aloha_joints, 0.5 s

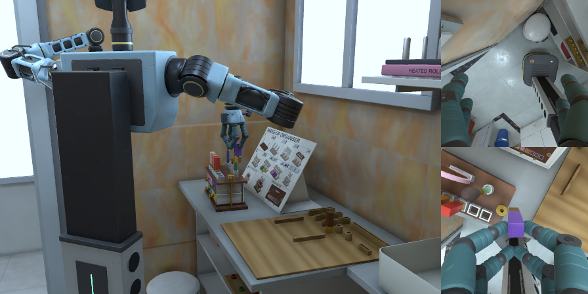R joints 42 59 -46 126 -108 105 -4, 380 -236 266, -1 -4 -100, -50 -87 4, 14, tips 18 -14 130, 19 17 131, -19 5 130, -19 -6 130. L joints 147 82 -122 122 110 -107 131, 353 336 450, 0 0 -100, 0 -100 0, 112, tips 19 66 131, 19 -66 131, -19 -66 131, -19 66 131. Torso joints 859. Base. Camera -952 -696 568, 91 35 -21, 36 -93 -1
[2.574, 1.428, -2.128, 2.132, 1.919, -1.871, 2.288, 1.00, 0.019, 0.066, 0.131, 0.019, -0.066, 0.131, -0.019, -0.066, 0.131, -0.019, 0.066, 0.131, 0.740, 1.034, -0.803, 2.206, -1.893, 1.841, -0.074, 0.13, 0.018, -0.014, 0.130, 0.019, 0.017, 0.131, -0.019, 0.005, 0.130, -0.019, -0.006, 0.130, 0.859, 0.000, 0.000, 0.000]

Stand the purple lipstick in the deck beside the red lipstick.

[2.575, 1.429, -2.128, 2.133, 1.920, -1.872, 2.289, 1.00, 0.019, 0.066, 0.131, 0.019, -0.066, 0.131, -0.019, -0.066, 0.131, -0.019, 0.066, 0.131, 0.983, 0.816, -1.131, 2.035, -1.958, 1.754, -0.774, 0.00, 0.018, -0.007, 0.128, 0.019, 0.004, 0.127, -0.019, -0.006, 0.125, -0.019, 0.005, 0.125, 0.860, 0.000, 0.000, 0.000]
